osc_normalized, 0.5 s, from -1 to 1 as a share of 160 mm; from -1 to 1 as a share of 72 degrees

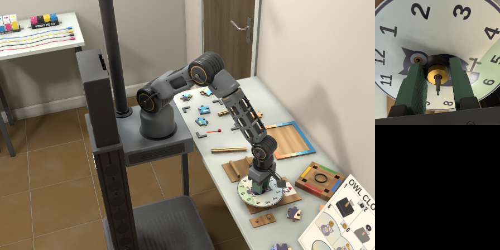R 348 -390 65, 0 0 -100, -89 -45 0, 30. Base. Camera -225 -1431 1265, 22 76 -61, 95 -30 -3

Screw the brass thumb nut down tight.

[0.000, 0.000, 0.000, 0.000, 0.000, -0.343, 0.63, 0.000, 0.000, 0.000]
